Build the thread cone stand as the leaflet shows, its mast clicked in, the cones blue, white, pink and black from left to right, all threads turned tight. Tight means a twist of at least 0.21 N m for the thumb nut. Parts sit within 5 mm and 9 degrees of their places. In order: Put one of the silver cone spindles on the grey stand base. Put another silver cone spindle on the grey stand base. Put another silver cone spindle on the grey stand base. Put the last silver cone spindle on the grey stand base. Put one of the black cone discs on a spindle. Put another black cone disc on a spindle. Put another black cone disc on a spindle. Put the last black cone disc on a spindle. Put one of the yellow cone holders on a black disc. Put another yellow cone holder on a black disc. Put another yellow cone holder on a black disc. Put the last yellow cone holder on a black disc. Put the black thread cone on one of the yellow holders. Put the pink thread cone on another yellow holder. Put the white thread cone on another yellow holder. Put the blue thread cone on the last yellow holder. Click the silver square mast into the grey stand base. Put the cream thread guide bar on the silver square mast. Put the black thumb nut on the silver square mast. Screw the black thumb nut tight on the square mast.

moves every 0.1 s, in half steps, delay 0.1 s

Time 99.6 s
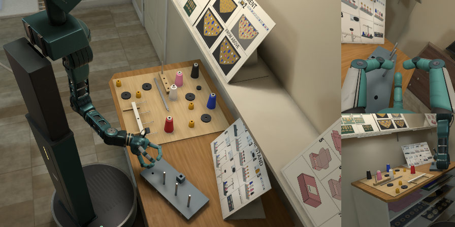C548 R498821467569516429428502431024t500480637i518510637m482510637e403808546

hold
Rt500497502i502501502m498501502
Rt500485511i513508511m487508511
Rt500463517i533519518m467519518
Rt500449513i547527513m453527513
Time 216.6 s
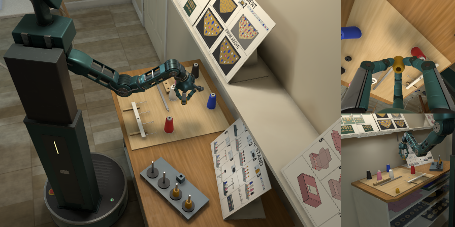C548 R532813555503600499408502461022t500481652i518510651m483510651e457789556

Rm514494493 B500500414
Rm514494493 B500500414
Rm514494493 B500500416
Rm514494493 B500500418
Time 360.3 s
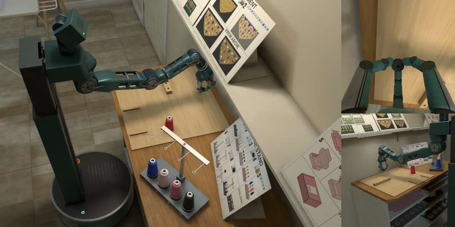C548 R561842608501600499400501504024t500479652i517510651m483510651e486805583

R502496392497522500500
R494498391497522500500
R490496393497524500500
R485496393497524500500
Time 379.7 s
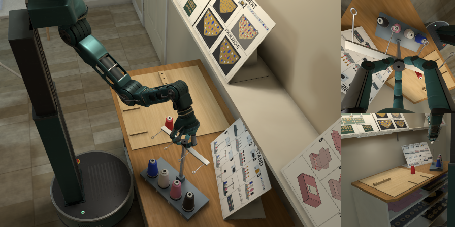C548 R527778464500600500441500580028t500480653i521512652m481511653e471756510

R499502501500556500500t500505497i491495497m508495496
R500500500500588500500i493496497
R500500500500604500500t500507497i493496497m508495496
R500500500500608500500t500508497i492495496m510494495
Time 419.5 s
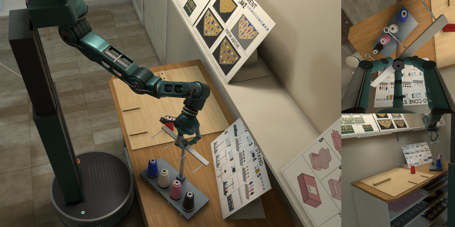C548 R527779464500600500556500583030t500477652i521512652m480512653e482739510

hold
Rt500499500m499501500
R500500500500492500500i501500500
R501500501500454500500t500499500m499501501
R501500501500412500500t500499500
R499500501500388500500
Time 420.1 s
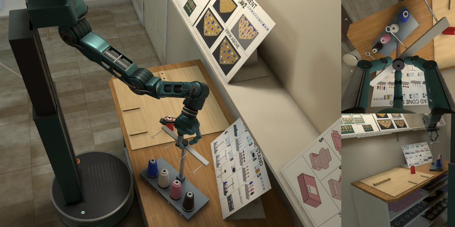C548 R527779464500600500537500593033t500475652i521512652m478512652e479746512

R496500499500384500500
R497500497500384500500i501500500
R499500499499390499500
R501500499499430499500
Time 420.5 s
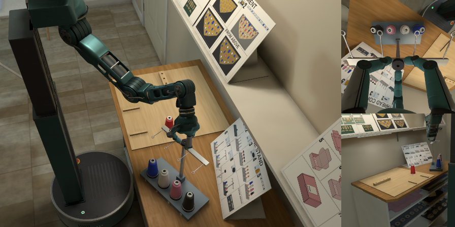C548 R527779464500600500457499590034t500475652i522513652m478513653e472756511

R500500500500472500500
hold
Rt500502500i498499500m503498500
Rt500504500i496498500m505497500
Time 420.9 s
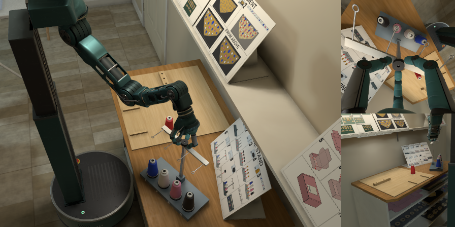C548 R527779464500600500438500579034t500475652i522513652m478513653e471756510

Rt500504500
Rt500504500i496498500m504498500
Rt500501500i499500500m502499499
Rt500507497i490494495m511494494
Rt500514493i482489489m520489488
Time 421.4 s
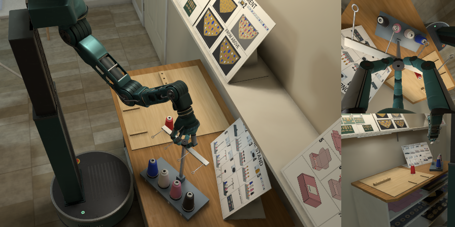C548 R527779464500600500439500579026t500478653i519511653m482510653e471756510

Rt500518491i478487486m523486485
R500498500500506500500t500513494i483490491m519489490
R500498500500532500500t500514494i482490490m520488489
R500498500500562500500i481489490m521488488
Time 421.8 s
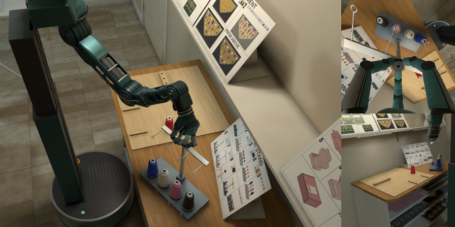C548 R527779464500600501442499581023t500480651i517510651m483510652e471756510

R500498500500578500500t500515493i480489489m522487487
R500498500500582500500t500517491i478487486m525486484
R501498501497582500500t500518490i476486484m527484482
R501498499499578501500t500520489i475486484
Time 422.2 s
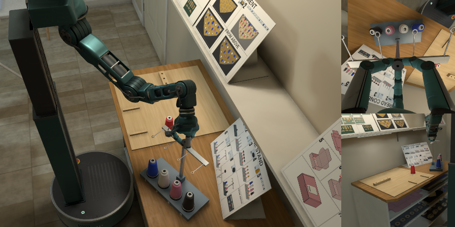C548 R527779465500600501498499600022t500479652i517510651m485509652e476751512

R499498496499552501500t500522489
Rt500523488
hold
hold
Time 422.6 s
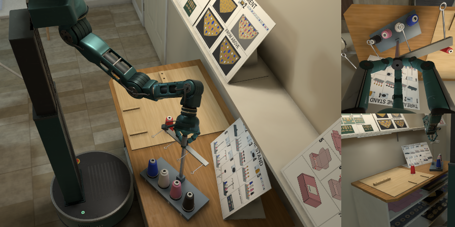C548 R527779465500600500520500598022t500479652i516509651m485509651e478747512

R499500499500500500500
hold
hold
hold
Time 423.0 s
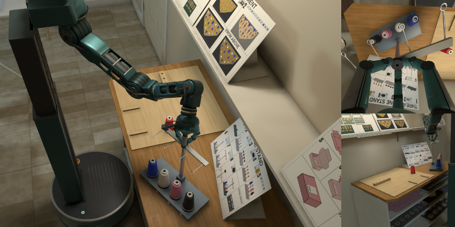C548 R527779465500600500519500598022t500479652i516509651m485508651e478748512

R500500500500500500500i476485485m524485483
Ri476485485m524485483
Ri477485485m524484484
Ri477485484m524484483
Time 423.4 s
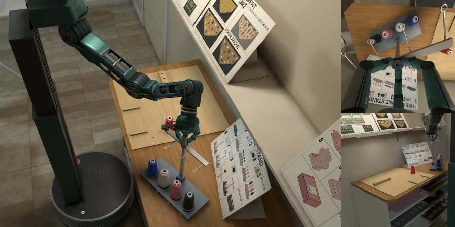C548 R527779465500600500517500598022t500478652i516509651m485508651e478748513

Rt500517492i483489490m517488489
Rt500505498i495496498m505496498
Rt500499500i501500500m499500500
Rt500499500m499501500
Rt500499500i501501500m499501500
Rt500498500i502501500m498501500
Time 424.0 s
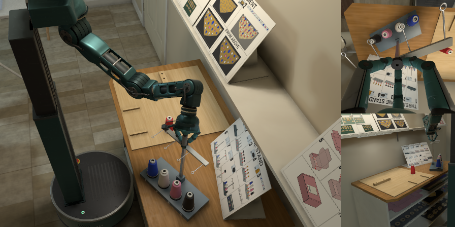C548 R528779465500600500518500598026t500476652i518510651m483510652e478748512

Rt500495500i505503500m494504500
Ri505503501m492505500
Rt500498500m494503500
hold
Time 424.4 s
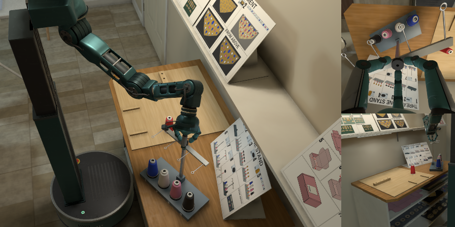C548 R527779465500600500519500598036t500472652i522513652m478513652e478748512

R500496500500502500500i501501500
R497480497500504500500
R496458493500504500500
R489438486
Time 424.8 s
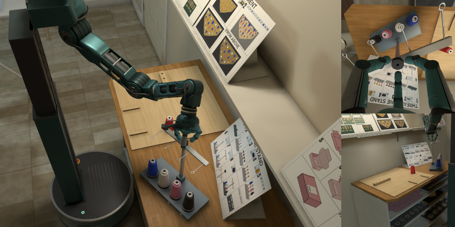C548 R527776465500600500520500598040t500472652i524514652m475514652e479745512

R483424480t500497500i504502500m497502500
R476416476t500495500i505503500m496502500
R474412475
R473416476m498501500
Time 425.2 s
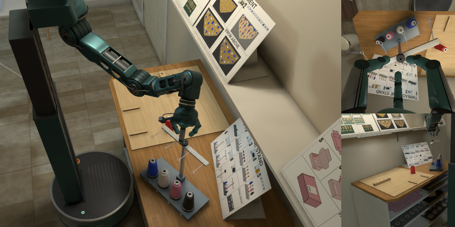C548 R524763461500600500521500598046t500469652i527516652m473515652e480740508

R473422482
R477438486
R484456490
R491478494
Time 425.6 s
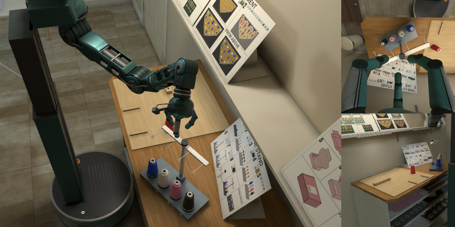C548 R519747457501600500521500598050t500467652i529517652m471516652e480731503

hold
R500500500
hold
hold
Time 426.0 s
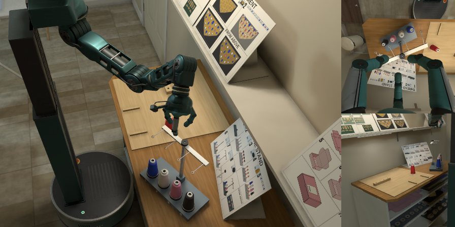C548 R518744456500600500521500598050t500467652i529517652m471516652e480729502

hold
hold
hold
hold
